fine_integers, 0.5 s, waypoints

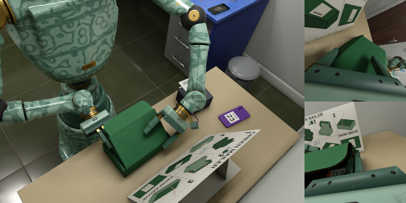R 442 -100 905, 98 -1 -19, -1 -100 -1, 2. L 520 51 901, 2 -86 -51, -57 -42 70, 100. Base. Camera 820 -301 1761, -41 42 -81, 63 77 8
44236,-10017,90511,-24226,266,-19964,226,52014,5148,90082,20298,-6301,3837,10018,0,0,0

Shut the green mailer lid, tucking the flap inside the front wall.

44243,-9985,90369,-24231,266,-19959,1826,51652,4695,89718,20259,-6243,3774,10003,2,-1,-1
